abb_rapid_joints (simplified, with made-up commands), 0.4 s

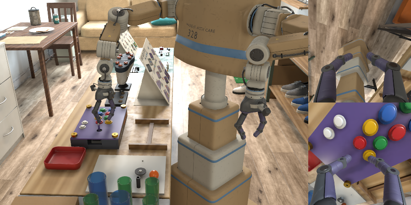R joints 87 13 -117 63 -58 3 -45, 495 -202 84, 13 2 -99, -98 -14 -13, 38, tips 0 -27 146, 0 27 146. L joints 101 67 -114 136 -77 -8 -45, 247 369 161, 0 0 -100, 93 -37 0, 32, tips 0 24 146, 0 -24 147. Torso joints 589. Base. Camera 1116 912 749, -57 -70 -43, -77 64 -2
T_ROB_R: MoveAbsJ [86.7,13.3,-116.9,63.2,-58.1,3.5,-44.6], v10, fine, tool0;
T_ROB_R: g_MoveTo 37.6;
T_ROB_R: Set_thumb [0.0,-27.3,145.6];
T_ROB_R: Set_index [0.0,26.9,146.3];
T_ROB_L: MoveAbsJ [100.8,67.4,-114.1,136.3,-77.2,-7.8,-44.8], v10, fine, tool0;
T_ROB_L: g_MoveTo 31.8;
T_ROB_L: Set_thumb [0.0,24.2,146.1];
T_ROB_L: Set_index [0.0,-24.2,146.6];
Set_torso [588.8];
Set_base [0.0,0.0,0.0];

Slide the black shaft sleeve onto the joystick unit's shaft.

T_ROB_R: MoveAbsJ [89.8,8.5,-118.1,54.2,-65.8,15.3,-48.8], v100, fine, tool0;
T_ROB_R: g_MoveTo 37.8;
T_ROB_R: Set_thumb [0.0,-27.2,145.9];
T_ROB_R: Set_index [0.0,26.7,146.8];
T_ROB_L: MoveAbsJ [101.0,67.8,-114.1,136.9,-77.3,-8.0,-44.6], v10, fine, tool0;
T_ROB_L: g_MoveTo 32.2;
T_ROB_L: Set_index [0.0,-24.6,146.5];
Set_base [0.1,0.0,0.0];
